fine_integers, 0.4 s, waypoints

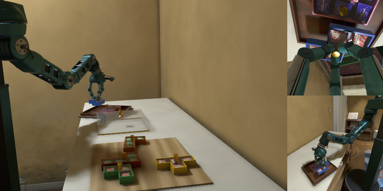R 113 617 902, -11 2 -99, -31 -95 2, 7, tips 0 -10 152, 12 7 152, -11 6 152. Base. Camera 923 -906 1214, -31 93 -18, 95 31 -3
11320,61737,90237,-30971,4944,1710,741,0,-1008,15199,1151,665,15172,-1095,632,15161,0,0,0

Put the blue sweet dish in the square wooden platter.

11368,61742,88927,-30915,4944,1754,0,0,170,14568,-363,-186,14239,395,-205,14240,5,-1,-4
